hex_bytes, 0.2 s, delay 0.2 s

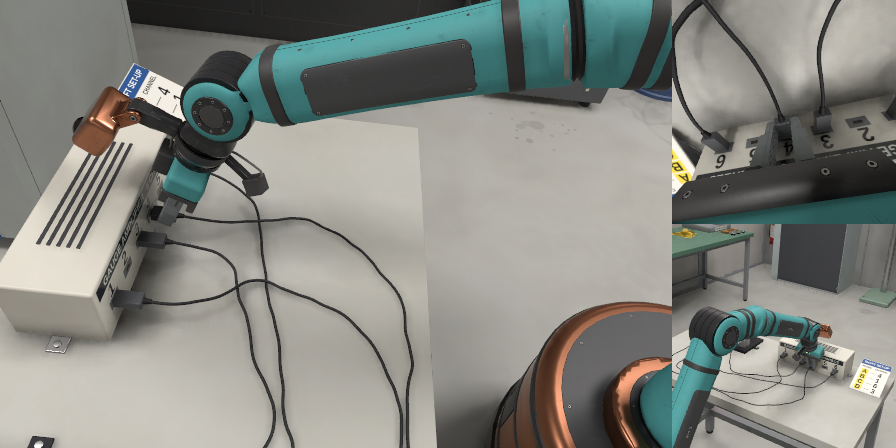R -187 578 541, -41 91 3, -7 0 -100, 19. Camera 628, 7 73 68, 100 -9 0

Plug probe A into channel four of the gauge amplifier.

82D8017EB800800800FFF
